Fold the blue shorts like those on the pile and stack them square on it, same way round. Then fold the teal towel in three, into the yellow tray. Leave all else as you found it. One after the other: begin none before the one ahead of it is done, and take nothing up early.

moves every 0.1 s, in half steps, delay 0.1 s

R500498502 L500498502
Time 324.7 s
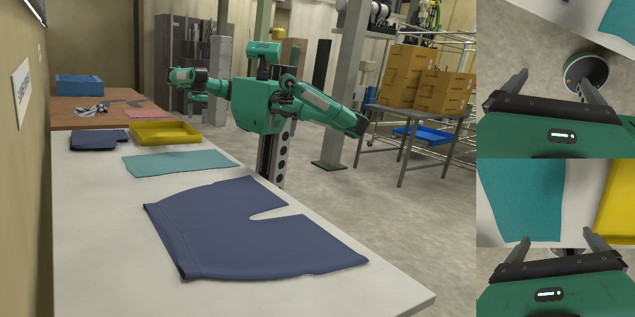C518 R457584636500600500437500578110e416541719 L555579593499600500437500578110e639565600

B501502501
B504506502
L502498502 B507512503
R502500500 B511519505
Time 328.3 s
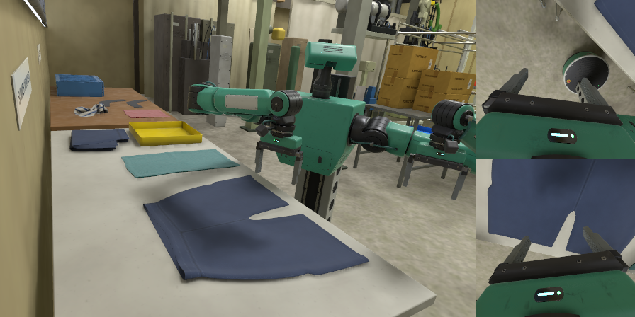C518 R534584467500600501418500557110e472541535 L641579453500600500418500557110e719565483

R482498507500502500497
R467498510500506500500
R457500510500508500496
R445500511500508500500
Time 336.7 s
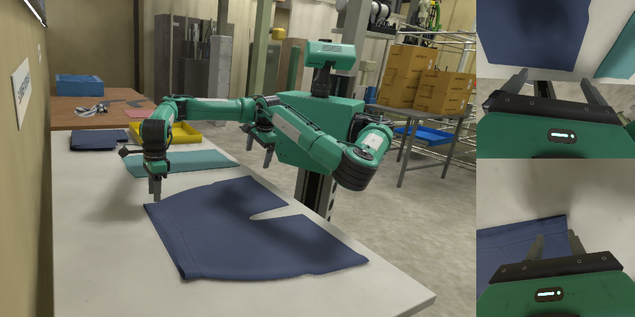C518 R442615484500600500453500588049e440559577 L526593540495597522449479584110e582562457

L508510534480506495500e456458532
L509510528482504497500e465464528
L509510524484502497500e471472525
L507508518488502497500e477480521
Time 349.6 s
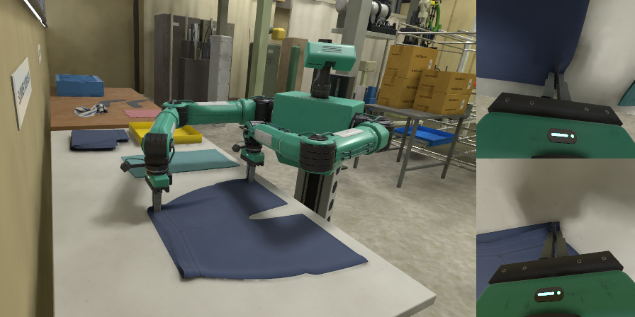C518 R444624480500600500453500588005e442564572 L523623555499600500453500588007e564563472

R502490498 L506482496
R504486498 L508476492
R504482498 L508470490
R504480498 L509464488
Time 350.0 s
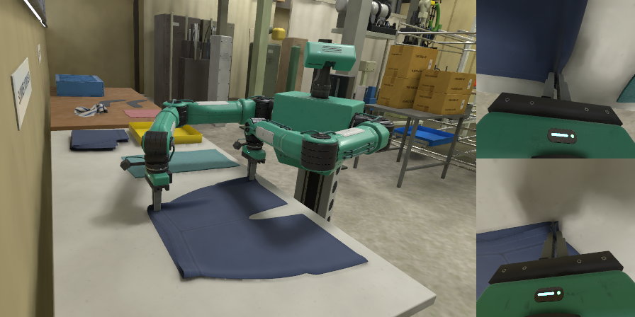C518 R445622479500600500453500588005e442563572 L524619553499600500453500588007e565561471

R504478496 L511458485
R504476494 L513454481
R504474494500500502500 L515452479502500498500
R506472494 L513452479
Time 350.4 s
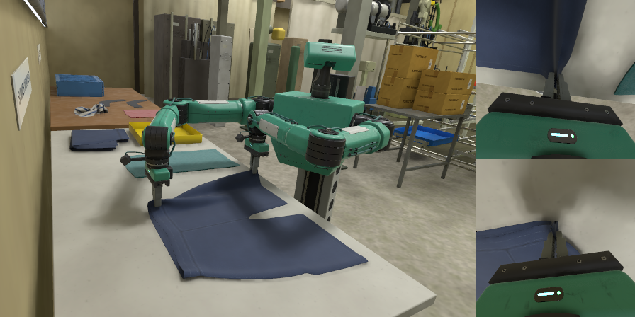C518 R445617478500600500453500588005e443561571 L526609549500600500453500588007e569556467

R506474494502500502500 L515452479502500500500
R506476494 L515452477502500502500
R508476492502500502500 L515454475502500502500
R506474492504500502500 L517454475502500500500
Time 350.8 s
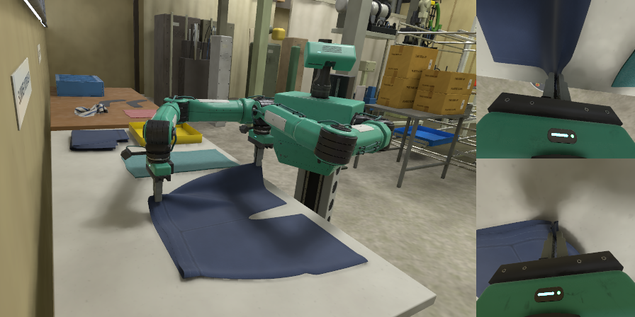C518 R446612476499600501453498588005e444558569 L529599544499600502453498588007e575552463

R506474492 L517456475502500500500
R506478492502500502500 L515456473502500502500
R508480492502500502500 L517460473502500502500
R508480490504500502500 L517462471504500502500
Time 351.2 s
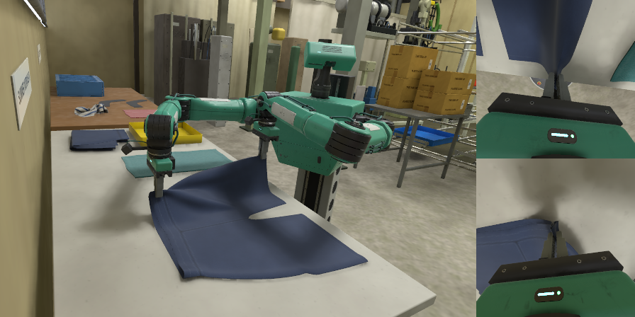C518 R447608475498600504453496588005e445556566 L532590538498600504453496588007e581548458

R508480490504500502500 L517464471
R508482490504500502500 L517466471504500502500
R506484490506500504500 L519466471506500502500
R506484490506500504500 L520468469506500502500
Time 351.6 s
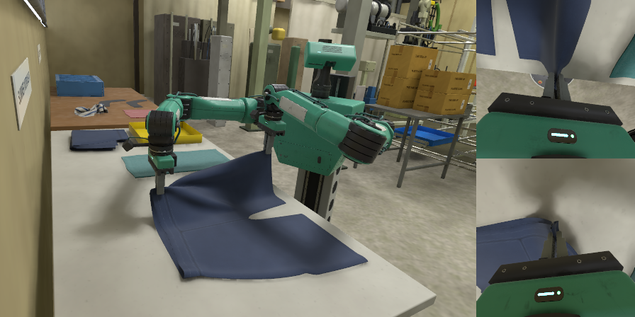C518 R448604472496600507453492588005e448554561 L535583532496600507453492588007e589547453

R508484490506500504500 L520470469506500502500
R508484490506500504500 L520470469504500502495
R509486488 L520472469504500502500
R508486490504500502500 L520474467506500502500
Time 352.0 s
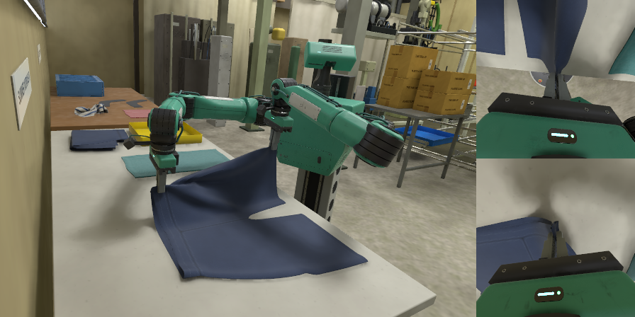C518 R449602470494599511453488588005e451552557 L539576524494599511453488587004e598547449

R508488492506500502500 L519480471506500502500
R506490492506500504500 L517482475
R506494494 L513486481502500502500
R504494494502500502500 L511488485502500502500
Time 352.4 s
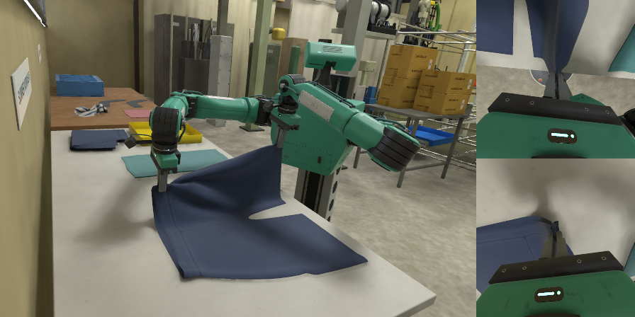C518 R451600468492599514453484587005e453550553 L543573518493599514453484587004e606548446

R502494496 L509492488
L506494492502500500500
R504498500
L502498500
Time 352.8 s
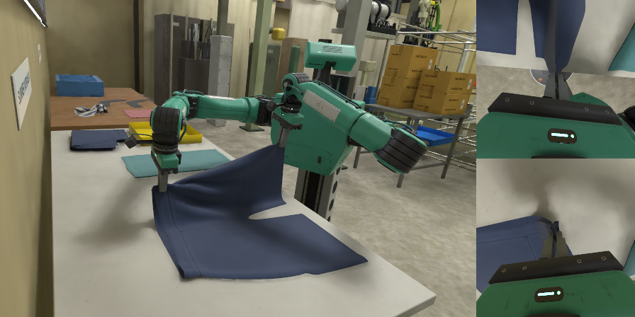C518 R451600467492599515454483587005e454550552 L544572516492598515453483587004e608548445

hold
hold
hold
hold
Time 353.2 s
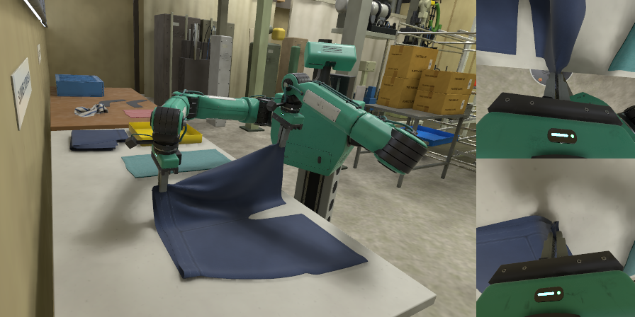C518 R451600467492599515454483587005e454550552 L544572516492599515453483587004e608548445

hold
hold
hold
hold
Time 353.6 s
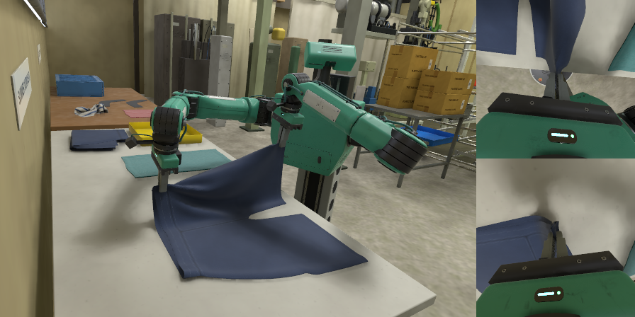C518 R451600467492599515454483587005e454550552 L544572516492599515453483587004e608548445

hold
hold
hold
hold
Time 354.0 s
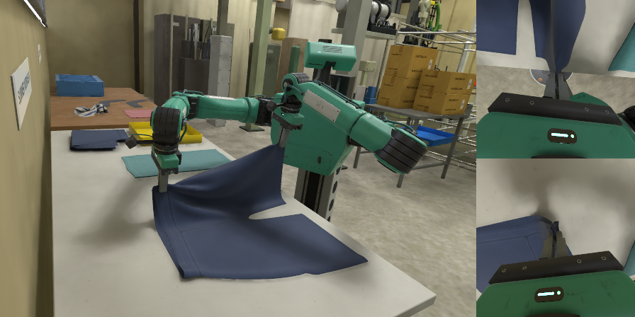C518 R451600467492599515454483587005e454550552 L544572516492599515453483587004e608548445

hold
hold
hold
hold
hold
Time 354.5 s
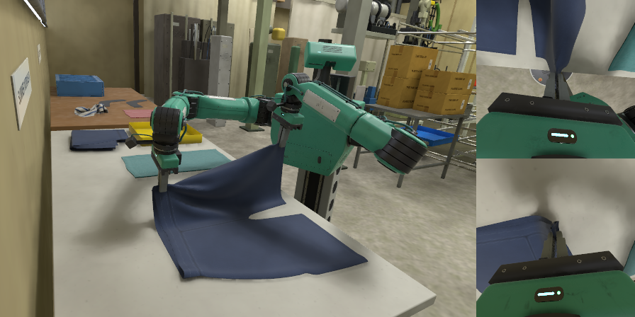C518 R451600467492599515454483587005e454550552 L544572516492599515453483587004e608548445

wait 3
B501501500
B504508500
B510520500
B517533499
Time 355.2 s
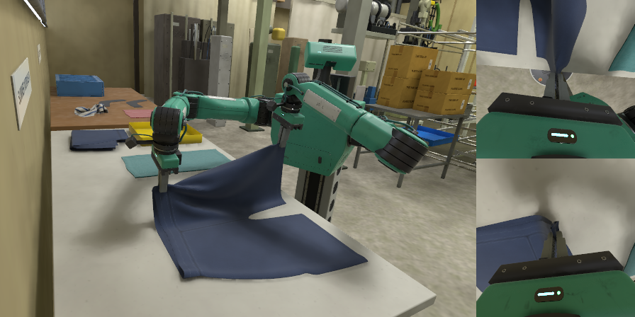C518 R452600464492599514454484587005e456550548 L545571514493599515453483587004e610548441

L508500492502500502500 B523544499
R504498496 B526550499
B527551499
B526548500
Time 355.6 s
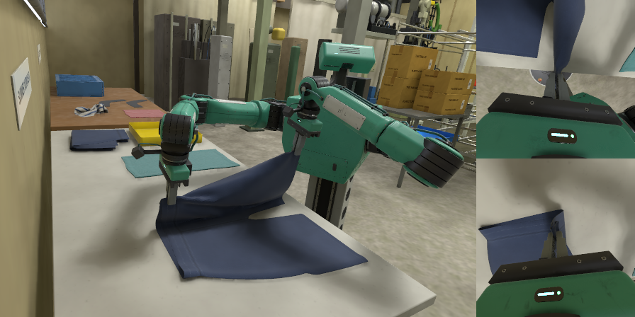C518 R464600443492598515454483587005e467550528 L557572492492598516454482587004e621549421

R498496506500500500500 B522543500
B517533500
R502496506 B511520500
hold
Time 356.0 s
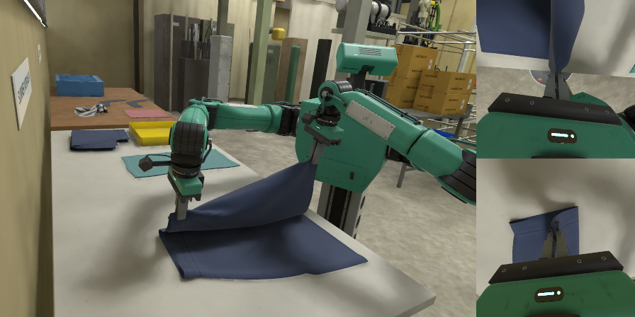C518 R472600428491598516454482587005e474550514 L565572477491598516454482587004e628548406

hold
hold
hold
hold
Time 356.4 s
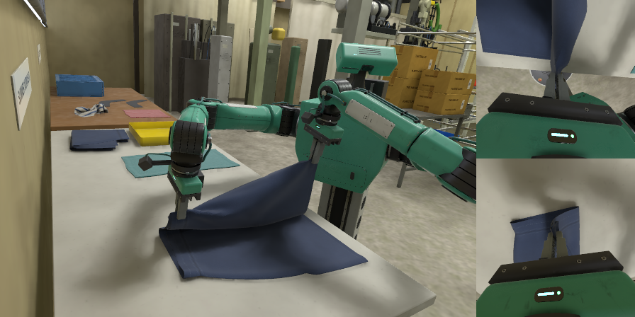C518 R471599429492599515454483587005e474550514 L564572478492598515454483587004e628548406

hold
hold
hold
hold
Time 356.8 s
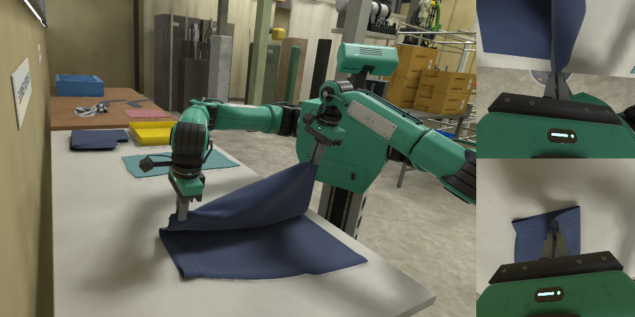C518 R471600429492598515454483587005e474550513 L564572478492598516454482587004e629548406

hold
hold
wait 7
R502498502
R502498504 L500498504 B501502500
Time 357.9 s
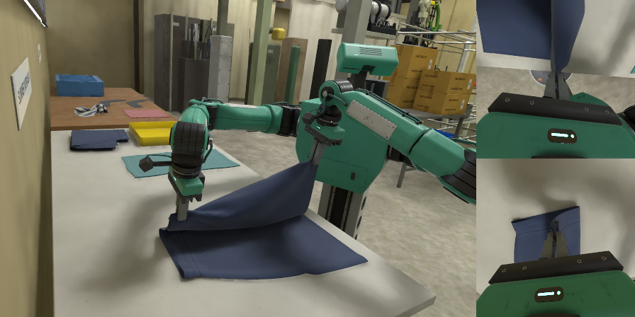C518 R471600429492598515454483587005e474550513 L564572478492598516454482587004e628548406

R500498506 L500498506 B501503499
R500498506 L500498508 B502504499
R500498508 L497498512 B503505499
R498498510500498500500 L495498514 B503506498
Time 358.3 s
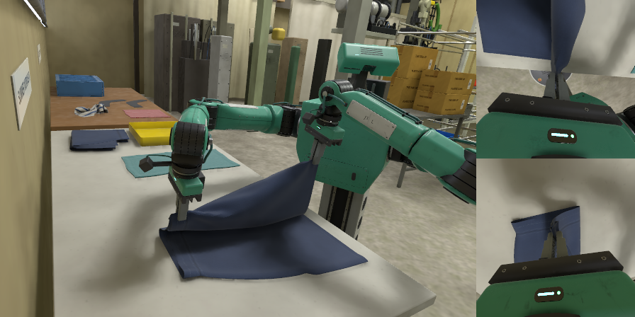C518 R471600429492599515454483587005e474550513 L564572478492598516454482587004e627548405

R495498512 L495500512500498500500 B503507497
R495496514 L497498516 B504508497
R497496514 L495498518 B505510497
R497498514 L493498518 B505511497
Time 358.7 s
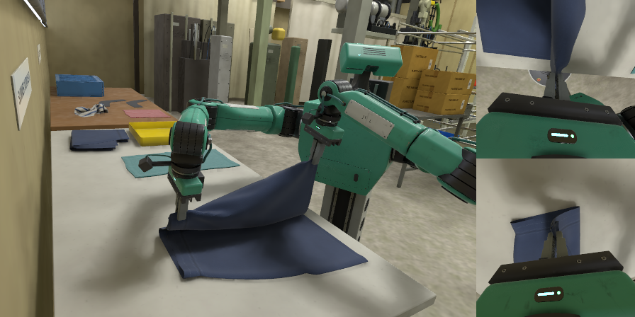C518 R471600429492599515454483587005e474550514 L564572478492599515454483587004e625547403

R495498516500498500500 L493498520 B505511497
R493496518 L495498522500498502500 B506511497
R493496520 L493498526 B506512496
R493498518500498500500 L491498524502498500500 B507513496
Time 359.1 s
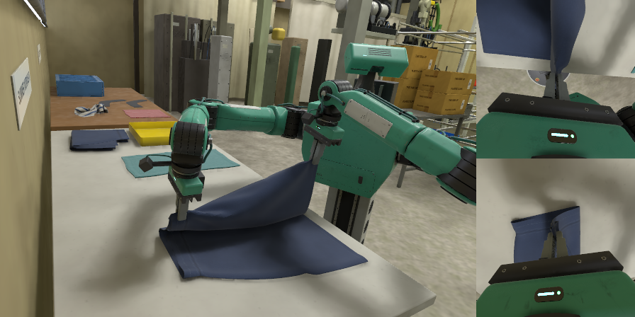C518 R471600429492599515454483587005e474550514 L563572478492598515454483587004e622546400

R495498518 L491498524 B507514496
R495498520 L491498524500498500500 B507514496
R493498522502498502500 L491498526 B507515495
R493496522 L491498530500498500500 B507515495
